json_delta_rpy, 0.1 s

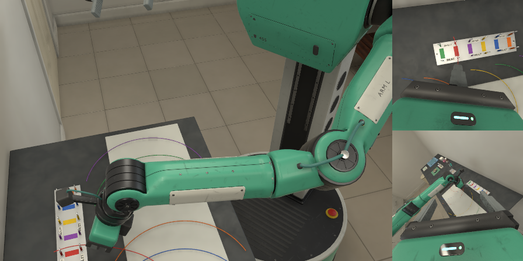R 477 -227 1238, 74 45 -50, 36 -89 -27, 110. L 767 -79 885, 24 -35 -90, -83 -55 0, 0. Camera 1003 358 1621, -58 -44 -68, -60 80 0

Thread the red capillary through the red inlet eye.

{"left": {"position": {"x": 2.7, "y": -3.2, "z": 0.2}, "rotation": {"roll": 0.0, "pitch": 0.1, "yaw": 1.5}}}
